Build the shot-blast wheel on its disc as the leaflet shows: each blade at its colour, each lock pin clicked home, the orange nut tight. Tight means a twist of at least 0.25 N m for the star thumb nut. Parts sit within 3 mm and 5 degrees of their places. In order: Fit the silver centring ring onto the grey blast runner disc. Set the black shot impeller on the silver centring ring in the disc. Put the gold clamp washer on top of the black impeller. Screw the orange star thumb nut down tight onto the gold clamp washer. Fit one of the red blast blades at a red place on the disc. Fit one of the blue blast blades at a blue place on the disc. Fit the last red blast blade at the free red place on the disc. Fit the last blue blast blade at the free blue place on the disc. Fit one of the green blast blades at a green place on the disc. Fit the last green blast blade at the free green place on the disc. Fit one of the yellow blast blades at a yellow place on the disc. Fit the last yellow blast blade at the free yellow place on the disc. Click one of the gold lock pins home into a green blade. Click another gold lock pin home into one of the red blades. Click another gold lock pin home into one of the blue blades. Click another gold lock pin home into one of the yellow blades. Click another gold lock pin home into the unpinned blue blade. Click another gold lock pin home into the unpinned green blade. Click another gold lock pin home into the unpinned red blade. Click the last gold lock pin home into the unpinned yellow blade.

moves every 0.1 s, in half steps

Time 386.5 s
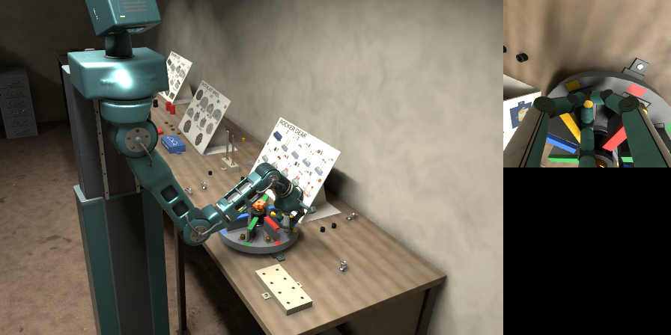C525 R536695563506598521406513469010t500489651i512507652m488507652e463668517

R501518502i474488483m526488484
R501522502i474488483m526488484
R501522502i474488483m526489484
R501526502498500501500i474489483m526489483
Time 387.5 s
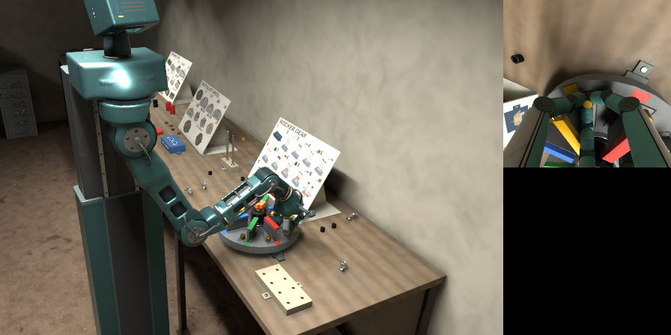C525 R536698563507597521406514469009t500489651i512507652m488507652e462669517

R500508500t500499500i501500500m499500500
R501504502t500499500
R500498500t500498500i502501500m499501500
R499482498498500501500t500498500m498501500
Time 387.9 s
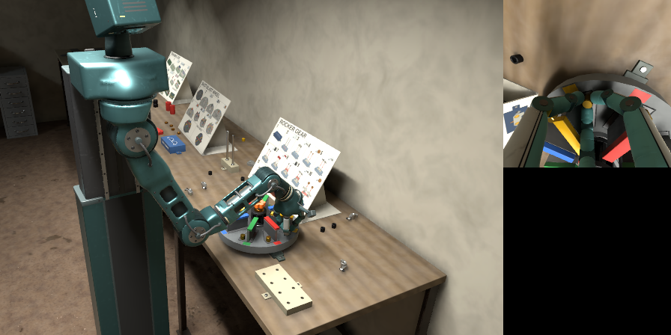C525 R536697563506598521406513468014t500486652i513508652m486508653e462669517

R500464494498500501500t500497499i504502500m497502499
R500448494i503501500m497502499
R499440498t500497500m498501500
R500434500t500497501i501501501
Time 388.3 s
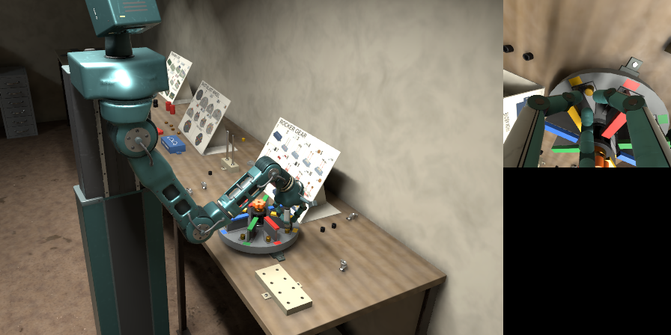C525 R536687562506598520406513468020t500483651i516509652m483510652e466667519

R501434502499500503500
R501444502
R501458502t500499501
R500478500
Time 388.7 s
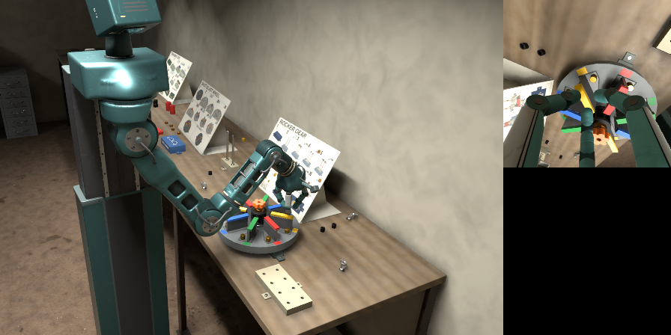C525 R536675562506598520406512468023t500480652i517510653m483510652e471663522

hold
Ri501500500
hold
R499498503t500498500i502501500m498501500
R493488505t500492500i507504500m493504500
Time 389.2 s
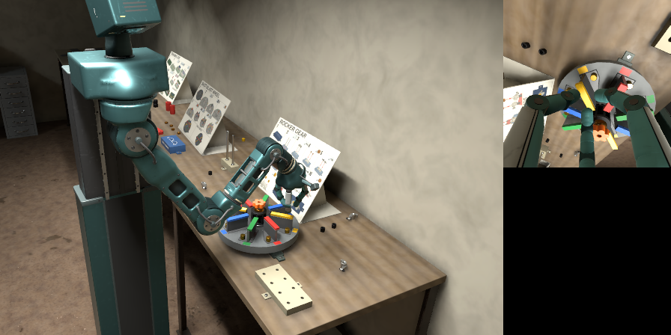C525 R536674563505598519406511468026t500479653i518511653m482511652e472662522

R486476509t500487500i511507500m488507500
R479466512t500484500i515508500m485508501
R474458516502500499500t500484500i514508500m486508501
R470452518m490506500
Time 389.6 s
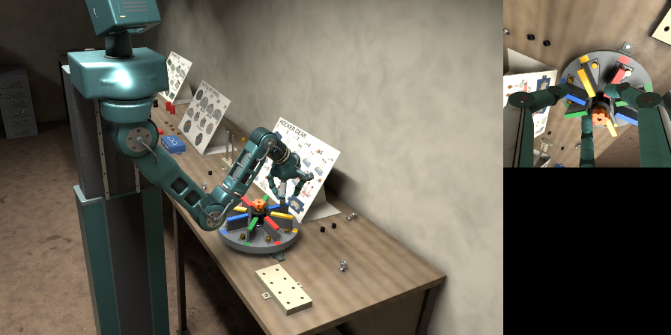C525 R532667565506598520406512468058t500462653i532519653m468519653e473661525

R470450518
R472456517
R476462515500500500500
R481470511
